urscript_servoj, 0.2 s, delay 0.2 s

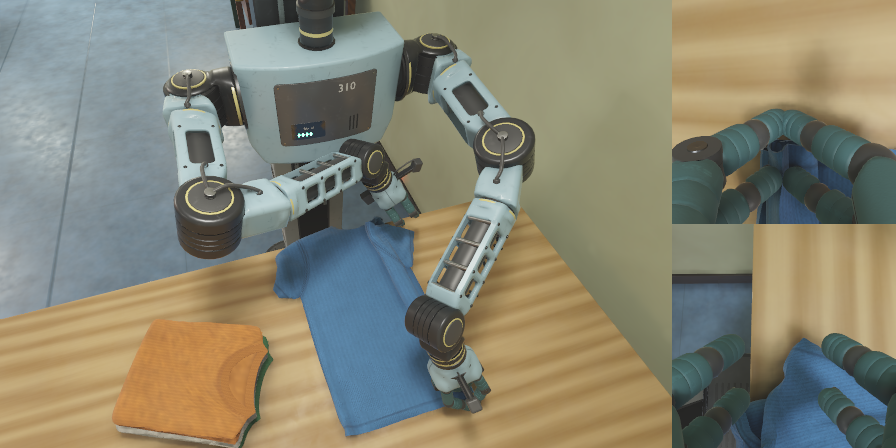R joints 91 7 -104 125 -116 51 -54, 231 149 893, 0 52 -85, 100 1 0, 43, tips 19 -30 131, 19 29 131, -19 29 131, -19 -30 131. L joints 91 7 -117 61 -106 70 -31, 631 110 835, 38 32 -87, 0 -94 -34, 0, tips 19 4 131, 19 -5 133, -19 -8 129, -19 7 128. Torso joints 660. Base. Camera 711 -173 1567, -57 19 -80, 30 95 1
servoj([1.5888, 0.1204, -1.8107, 2.1774, -2.0183, 0.8947, -0.9362]) # right
rq_move(157) # right
set_thumb([0.019, -0.030, 0.131]) # right
set_index([0.019, 0.029, 0.131]) # right
set_middle([-0.019, 0.029, 0.131]) # right
set_ring([-0.019, -0.030, 0.131]) # right
servoj([1.5897, 0.1146, -2.0482, 1.0591, -1.8570, 1.2297, -0.5441]) # left
rq_move(255) # left
set_thumb([0.019, 0.004, 0.131]) # left
set_index([0.019, -0.005, 0.133]) # left
set_middle([-0.019, -0.008, 0.129]) # left
set_ring([-0.019, 0.007, 0.128]) # left
set_torso([0.660])
set_base([0.000, 0.000, 0.0000])

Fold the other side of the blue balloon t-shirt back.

servoj([1.6006, 0.1116, -1.7901, 2.1673, -1.9903, 0.9009, -0.9466]) # right
rq_move(155) # right
set_index([0.019, 0.030, 0.131]) # right
set_thumb([0.019, -0.023, 0.112]) # left
set_index([0.019, 0.036, 0.098]) # left
set_middle([-0.019, 0.024, 0.105]) # left
set_ring([-0.019, -0.024, 0.106]) # left
